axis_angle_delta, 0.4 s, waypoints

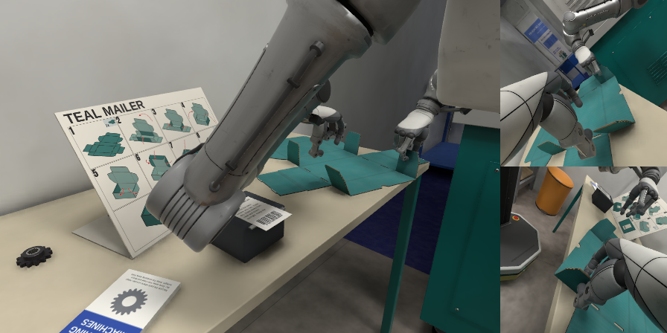R 448 -302 48, 9 1 -100, -7 100 1, 0, tips 18 40 121, 20 61 122, 7 49 68, -11 47 60. L 461 -11 122, 14 -31 -94, -15 93 -33, 28, tips 15 -20 122, 16 -81 124, 7 -47 80, -11 -43 71. Base. Camera -145 513 372, 84 -41 -36, -44 -90 -1

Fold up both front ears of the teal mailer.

right position: 0.0 0.0 0.0; gripper: 0.5; thumb: -0.1 -0.4 0.1; index: -0.1 0.5 0.1; middle: 0.0 -0.3 1.0; ring: 0.0 -0.2 0.9
left position: 0.0 0.0 0.0; thumb: 0.0 0.0 0.0; index: 0.0 0.0 0.0; middle: 0.0 0.0 0.0; ring: 0.0 0.0 0.1
base: 0.0 0.0 0.0
